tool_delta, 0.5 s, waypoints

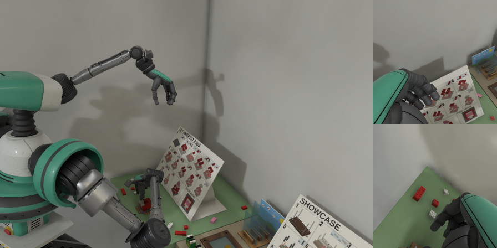R -187 826 1131, -8 99 14, -47 -16 87, 13, tips 15 27 124, 15 67 125, 6 43 74, -10 40 66, -22 39 60. L -78 380 1147, 5 94 -35, -91 -11 -40, 45, tips 15 -17 124, 21 -77 125, 4 -77 125, -13 -77 122, -28 -80 109. Base. Camera 878, 1 38 92, 100 -3 0

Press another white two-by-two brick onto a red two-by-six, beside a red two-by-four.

R502494514499500500499t501500500i500500500m500500500r500500500l500500500 L501501499500500500501t500500500i500500500m500500500l500500500 B500500500
